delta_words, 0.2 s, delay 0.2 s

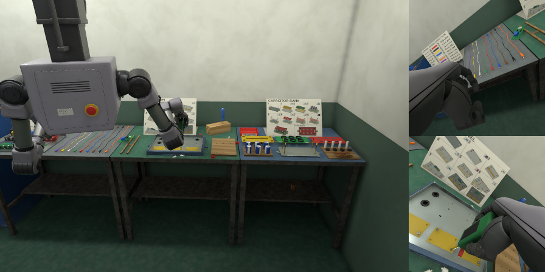R -172 634 1586, 0 100 0, 14 0 99, 35, tips 15 21 124, 23 71 125, 5 71 126, -13 68 122, -32 65 109. L -881 592 1357, 0 100 0, 21 0 -98, 9, tips 15 -30 108, 22 -63 110, 5 -44 74, -11 -40 66, -27 -38 59. Base. Camera 1599, 0 40 92, 100 1 0

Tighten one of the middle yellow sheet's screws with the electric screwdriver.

R left 1 down 6 near 1 tipaway 0 close 15t505545481i498474491m500485495r501492498l500500500 L near 1 close 1t500500500i500501500m500500500r500500500l500501500 B500500500
